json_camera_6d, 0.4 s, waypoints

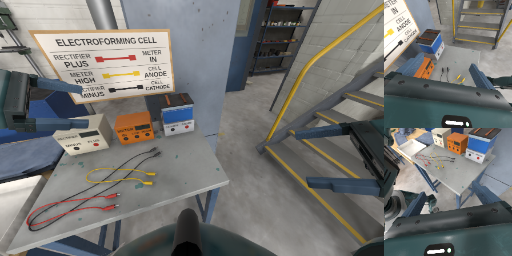R 235 55 259, -78 18 60, 37 -64 68, 110. L -267 -54 301, 67 -1 74, 49 75 -44, 110. Base. Camera 487, 0 -78 -63
{"right": {"position": [0.235, 0.055, 0.259], "rotation": [-0.507, -0.750, -0.425, 0.374, -0.635, 0.676], "gripper": 0.110}, "left": {"position": [-0.267, -0.054, 0.301], "rotation": [0.551, -0.661, -0.509, 0.494, 0.750, -0.439], "gripper": 0.110}, "base": [0.000, 0.000, 0.000]}

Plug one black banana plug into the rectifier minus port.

{"right": {"position": [0.234, 0.055, 0.259], "rotation": [-0.507, -0.750, -0.425, 0.374, -0.636, 0.676], "gripper": 0.110}, "left": {"position": [-0.262, -0.034, 0.341], "rotation": [0.549, -0.705, -0.449, 0.527, 0.709, -0.468], "gripper": 0.070}, "base": [0.000, 0.000, 0.002]}
